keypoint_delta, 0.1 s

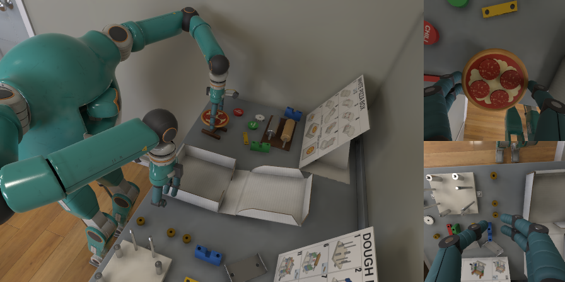R -77 598 425, 1 100 0, 34 0 94, 20, tips 0 -19 145, 12 18 146, -12 18 146. L 62 710 915, 2 100 0, -21 1 -98, 113, tips 0 67 146, 12 -63 147, -12 -63 147. Base. Camera 798, 4 68 73, 100 -7 0

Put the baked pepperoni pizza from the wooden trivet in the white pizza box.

R500500500499501496502501504t500500500i500500500m500500500 L494471478503500516496500486t500498501i500502500m500502500 B500500500
